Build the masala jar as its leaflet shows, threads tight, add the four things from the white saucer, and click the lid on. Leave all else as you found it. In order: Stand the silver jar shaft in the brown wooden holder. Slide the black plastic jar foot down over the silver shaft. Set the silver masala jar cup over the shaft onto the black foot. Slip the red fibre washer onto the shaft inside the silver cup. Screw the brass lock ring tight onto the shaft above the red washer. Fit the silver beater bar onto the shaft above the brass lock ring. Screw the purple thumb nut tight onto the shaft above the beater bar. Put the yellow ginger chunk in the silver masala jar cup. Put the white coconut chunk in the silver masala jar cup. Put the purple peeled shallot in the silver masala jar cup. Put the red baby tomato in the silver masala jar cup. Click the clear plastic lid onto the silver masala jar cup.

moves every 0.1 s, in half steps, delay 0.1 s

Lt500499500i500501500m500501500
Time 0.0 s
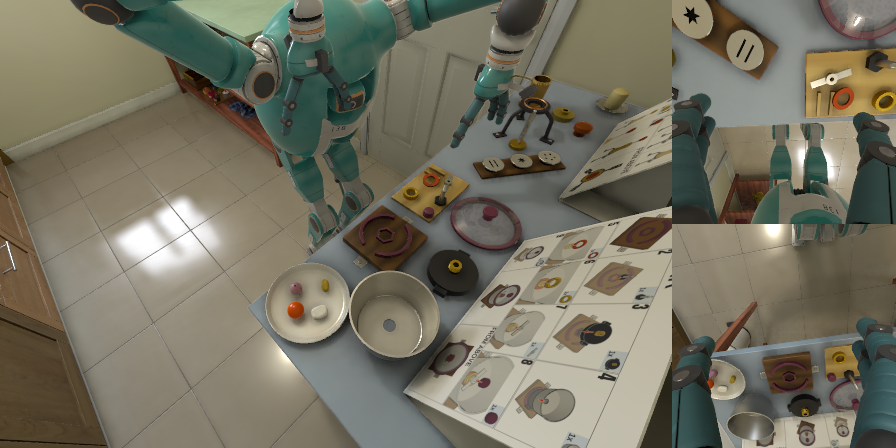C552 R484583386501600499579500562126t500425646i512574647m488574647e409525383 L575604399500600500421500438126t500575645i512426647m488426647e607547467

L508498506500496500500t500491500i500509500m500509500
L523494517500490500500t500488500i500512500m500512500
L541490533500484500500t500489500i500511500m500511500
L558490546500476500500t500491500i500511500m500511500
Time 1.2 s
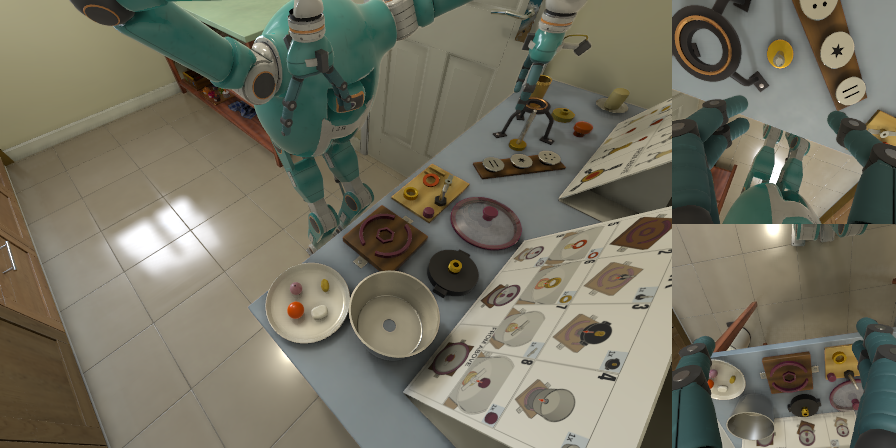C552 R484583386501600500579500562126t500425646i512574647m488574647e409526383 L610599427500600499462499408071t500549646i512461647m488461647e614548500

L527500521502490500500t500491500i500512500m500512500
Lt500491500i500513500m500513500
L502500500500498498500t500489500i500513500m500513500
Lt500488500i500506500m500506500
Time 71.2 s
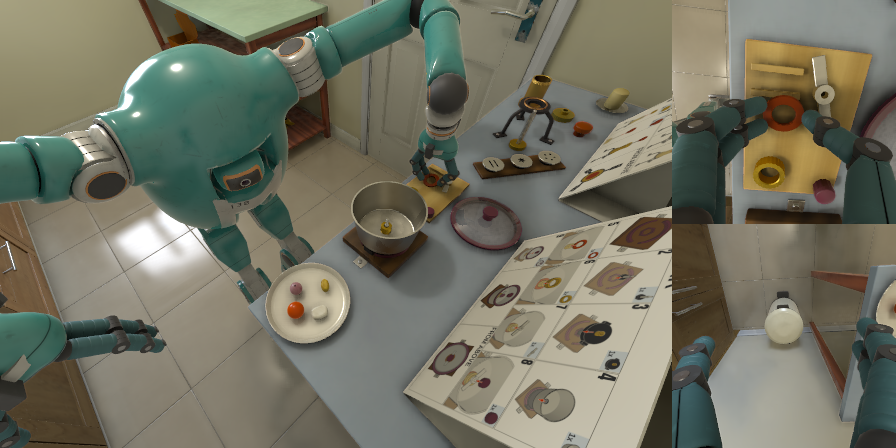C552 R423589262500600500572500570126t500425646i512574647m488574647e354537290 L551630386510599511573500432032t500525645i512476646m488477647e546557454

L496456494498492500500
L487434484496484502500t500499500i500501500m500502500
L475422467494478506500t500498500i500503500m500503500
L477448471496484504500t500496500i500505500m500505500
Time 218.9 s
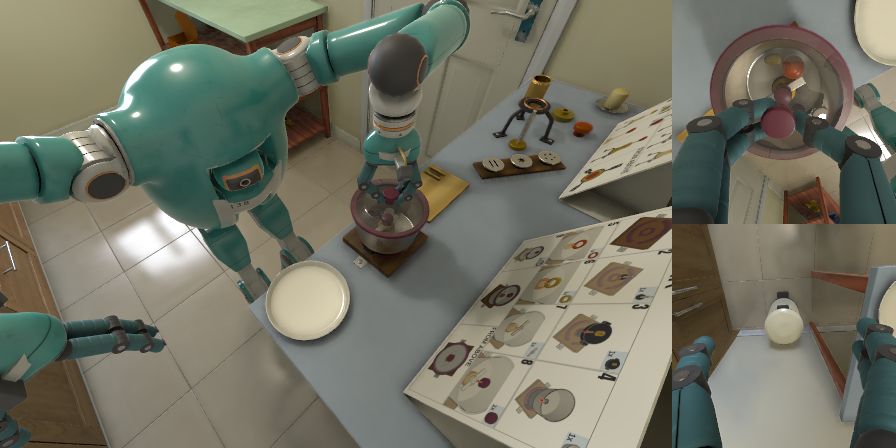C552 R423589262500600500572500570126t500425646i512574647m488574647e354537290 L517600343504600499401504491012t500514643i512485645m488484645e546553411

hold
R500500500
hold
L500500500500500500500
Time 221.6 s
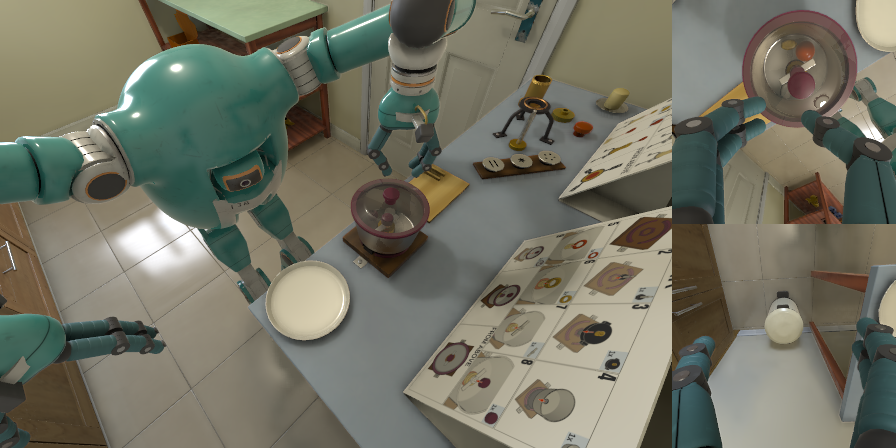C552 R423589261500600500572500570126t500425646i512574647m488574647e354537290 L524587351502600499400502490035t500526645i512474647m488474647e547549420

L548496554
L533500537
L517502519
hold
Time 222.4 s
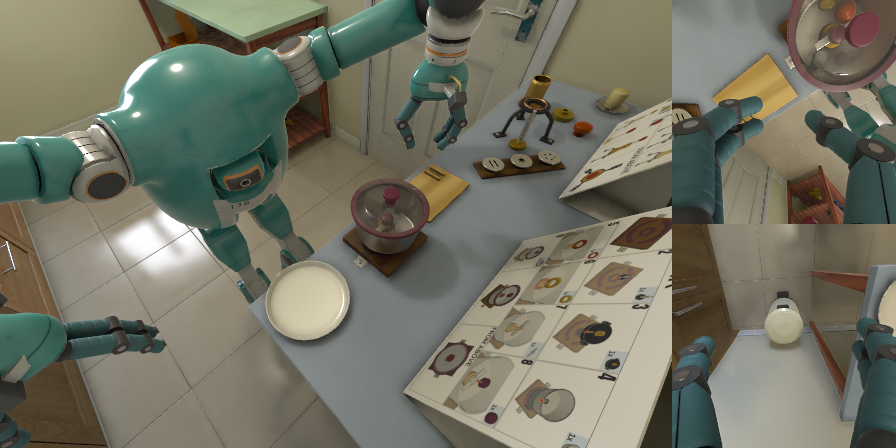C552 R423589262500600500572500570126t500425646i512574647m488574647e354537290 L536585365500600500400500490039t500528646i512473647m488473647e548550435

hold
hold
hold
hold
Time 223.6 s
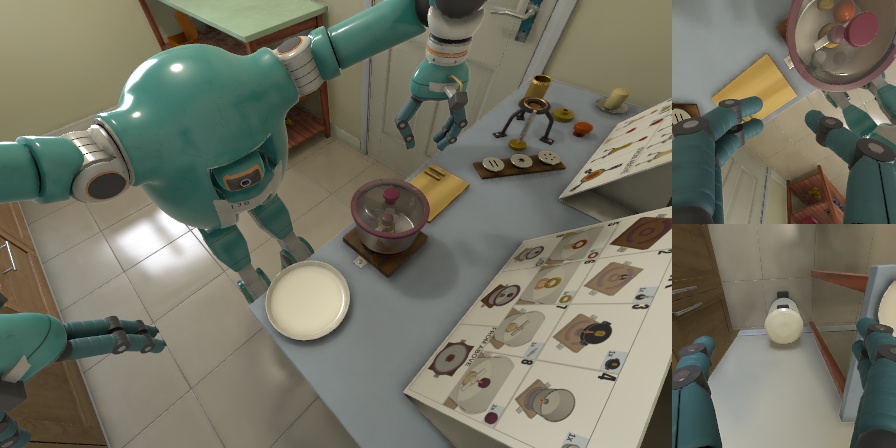C552 R423589262500600500572500570126t500425646i512574647m488574647e354537290 L536585365499600500400499490039t500528646i512473647m488473647e548551435

done
